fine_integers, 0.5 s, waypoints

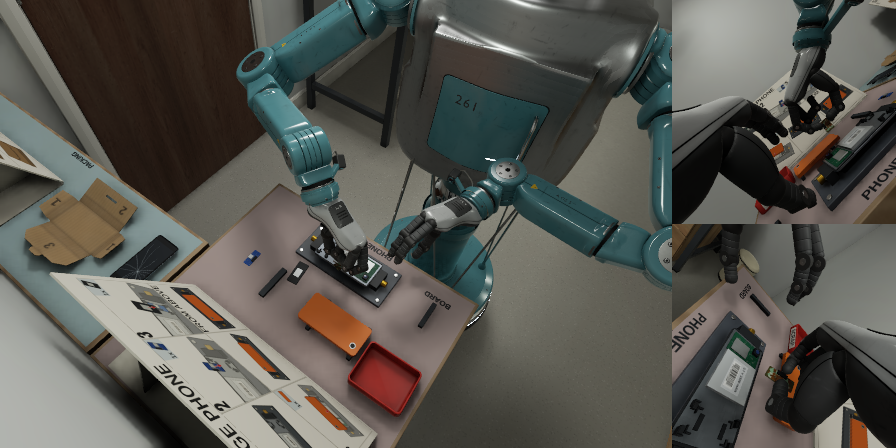R 503 -120 58, 25 2 -97, 33 94 11, 4, tips 18 35 105, 18 62 108, 6 45 63. L 430 -22 80, 61 -30 -73, -66 32 -68, 72, tips 15 -3 124, 21 -90 125, 4 -90 126. Base. Camera 858 45 739, -52 -26 -81, -48 88 2
50328,-11968,5752,4982,28496,992,354,1813,3459,10540,1784,6157,10811,649,4468,6278,43040,-2233,8025,-13904,22070,-8697,7224,1517,-309,12439,2106,-9019,12545,396,-9046,12550,0,0,0

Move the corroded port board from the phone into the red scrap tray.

55081,-6416,6901,7644,25790,1793,7,1816,3857,10344,1817,5813,10671,649,4468,6378,43034,-2236,8026,-13902,22071,-8699,7245,1524,-319,12441,2102,-9037,12543,400,-9064,12552,-9,-13,-1
